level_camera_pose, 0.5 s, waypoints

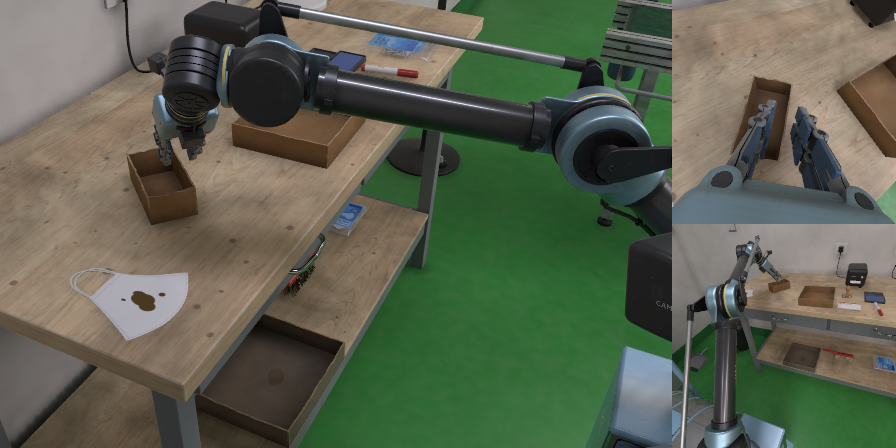R -242 584 998, -27 77 58, 90 0 43, 30. Camera 1345, 2 59 80, 100 -3 0
R439646500473577558590500543030

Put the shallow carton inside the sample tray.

R439660506472577558590500544030
